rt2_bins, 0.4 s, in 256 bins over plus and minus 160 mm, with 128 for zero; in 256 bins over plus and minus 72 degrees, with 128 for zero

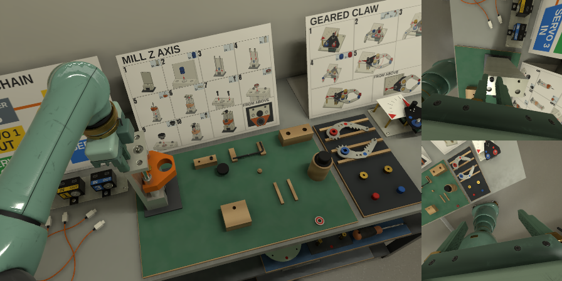R 423 -199 426, 0 0 -100, 0 -100 0, 110. L 452 514 237, 1 0 -100, 100 9 0, 18. Base. Camera 137 304 737, 58 5 -82, -2 -100 -7

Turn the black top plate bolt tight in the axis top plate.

0 128 128 128 128 128 128 0 129 128 128 128 129 209 214 128 128 128
